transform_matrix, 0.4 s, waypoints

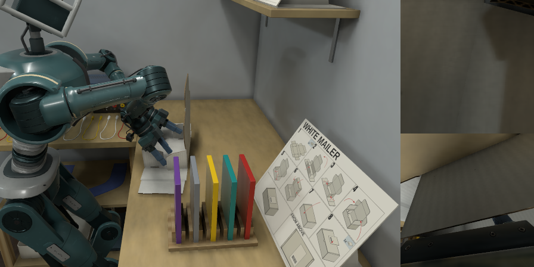R 398 26 33, 57 -18 -80, 33 94 3, 76. L 476 218 44, 84 -27 -47, 30 95 -1, 2. Base. Camera 294 -1061 664, 19 88 -44, 98 -20 2
right matrix: -0.753 0.331 0.568 0.398 0.282 0.943 -0.176 0.026 -0.594 0.027 -0.804 0.033; gripper: 0.076
left matrix: -0.450 0.305 0.839 0.476 0.133 0.952 -0.274 0.218 -0.883 -0.012 -0.470 0.044; gripper: 0.002
base: 0.000 0.000 0.000

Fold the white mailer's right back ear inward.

right matrix: -0.723 0.311 0.617 0.397 0.240 0.950 -0.197 0.011 -0.647 0.006 -0.762 0.031; gripper: 0.030
left matrix: -0.434 0.301 0.849 0.477 0.124 0.953 -0.275 0.219 -0.893 -0.014 -0.451 0.041; gripper: 0.000
